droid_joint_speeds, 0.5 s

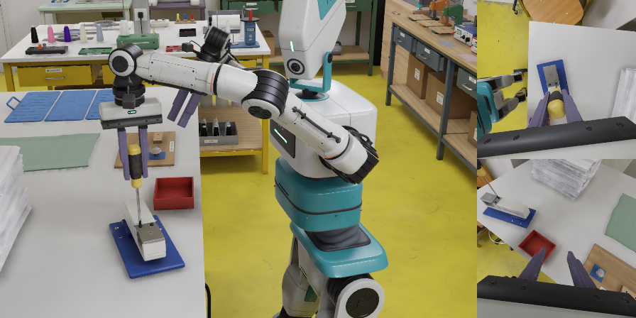R joints 108 65 -61 132 -80 98 53, 389 -216 201, 52 16 -84, 29 -96 0, 55. L joints 132 13 -126 52 -44 99 122, 549 163 220, 1 0 -100, 100 5 1, 29. Torso joints 396. Base. Camera 646 1449 791, -23 -89 -39, -97 26 -1

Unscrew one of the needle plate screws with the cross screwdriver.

[0.00, 0.00, 0.00, 0.00, 0.00, 0.00, 0.00, 0.57, -0.03, -0.01, 0.10, -0.08, -0.07, 0.09, -0.55, 0.92, 0.000, 0.000, 0.000, 0.000]
